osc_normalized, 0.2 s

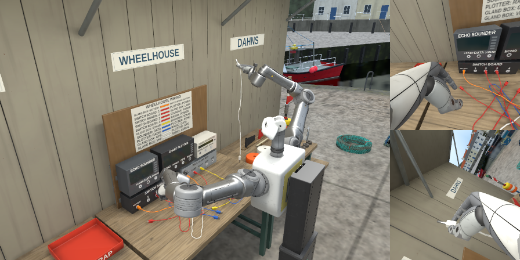R 566 -442 849, 98 3 21, 3 -100 0, 3, tips 16 37 134, 17 63 134, 7 49 67, -11 47 59. L 489 356 252, 18 -38 -91, -90 -43 1, 16, tips 15 -28 134, 16 -74 136, 6 -47 80, -11 -43 71. Base. Camera -454 1193 1168, 61 -69 -38, -76 -65 -3

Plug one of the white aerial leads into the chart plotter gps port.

[-0.030, -0.165, -0.050, -0.001, 0.003, -0.047, 1.00, 0.000, 0.000, 0.000, 0.000, 0.000, 0.000, 0.000, 0.000, 0.000, 0.000, 0.000, 0.000, -0.001, -0.002, 0.001, 0.000, 0.000, 0.000, 0.70, 0.000, 0.000, 0.000, 0.000, 0.000, 0.000, 0.000, 0.000, 0.000, 0.000, 0.000, 0.000, 0.000, 0.000, 0.000]
